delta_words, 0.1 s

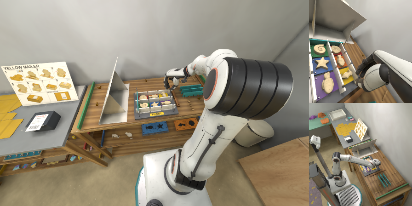R 117 533 603, -9 99 6, -72 -11 69, 13, tips 21 50 177, 33 83 178, 9 84 178, -14 57 93, -30 56 85. Base. Camera 652, 0 76 64, 100 0 0

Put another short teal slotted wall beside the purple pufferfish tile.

R right 50 down 1 away 29 cw 11 tipright 1 close 1t500500500i500500499m500500500r500500500l500500499 B500500500
